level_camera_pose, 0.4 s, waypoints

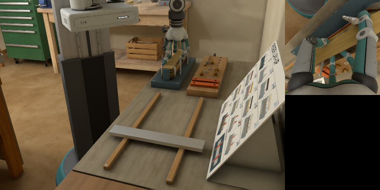R 144 436 1294, 0 100 -1, 94 0 -35, 46, tips 0 -30 146, 94 -32 143, 18 25 147, -19 25 147, -96 -32 143. Camera 491, -2 44 90, 100 5 0
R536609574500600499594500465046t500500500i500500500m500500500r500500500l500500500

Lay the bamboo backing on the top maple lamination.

R536610574500600499594500465030t500515494i499502501m502486495r499488496l496500497
